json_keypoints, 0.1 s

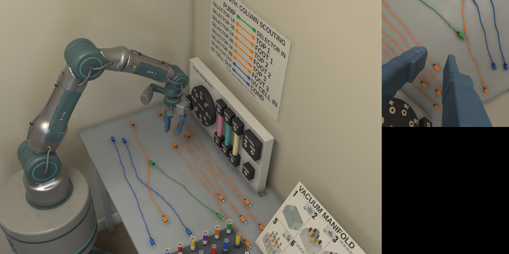R 540 -57 185, -14 3 -99, -51 86 10, 30. Base. Camera -201 -1169 1451, 44 58 -69, 79 -61 0
{"arm": {"points": [557.3, -59.9, 304.2, 553.0, -77.9, 183.0, 527.9, -35.3, 187.8]}, "base": [0.0, 0.0, 0.000]}

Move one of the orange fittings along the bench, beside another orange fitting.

{"arm": {"points": [572.8, -55.3, 278.1, 567.3, -69.9, 156.6, 536.3, -31.7, 163.5]}, "base": [-0.1, 0.0, 0.000]}
